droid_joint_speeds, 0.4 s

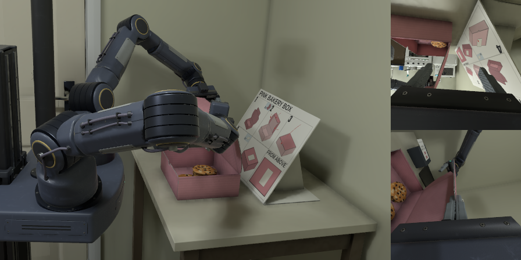R joints 33 57 57 111 51 31 -34, 432 75 259, 3 100 -3, 11 2 99, 1. L joints 58 36 17 75 29 84 53, 457 416 175, 29 -81 -51, 95 31 5, 97. Torso joints 553. Base. Camera 278 -1165 587, 8 95 -29, 100 -6 6

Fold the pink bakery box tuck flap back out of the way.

[0.15, 0.43, 0.15, -0.05, -0.32, -0.05, -0.88, 1.00, 0.00, 0.00, 0.00, 0.00, 0.00, 0.00, 0.00, 0.12, 0.000, 0.000, 0.000, 0.000]
